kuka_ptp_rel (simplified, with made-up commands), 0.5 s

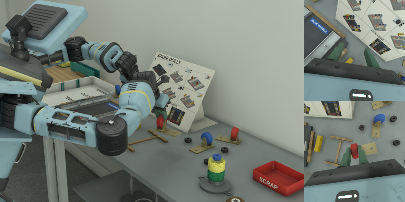R joints 107 45 -67 102 -107 75 21, 610 -182 156, 47 30 -83, 55 -84 0, 22. L joints 128 11 -97 80 -115 101 109, 629 102 166, 46 43 -78, 68 -73 0, 64. Torso joints 397. Base. Camera -39 -1637 809, 36 86 -35, 92 -38 0

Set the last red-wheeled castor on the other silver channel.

R: PTP_REL {A1 0.22, A2 -0.07, A3 0.18, A4 -0.33, A5 0.30, A6 0.23, A7 -0.26}
R: GRIP(0.0)
L: PTP_REL {A1 -0.05, A2 -0.21, A3 -0.04, A4 -0.34, A5 -0.02, A6 -0.06, A7 -0.13}
SET_base({forward 1.3, left -1.3, turn_left 0.00})
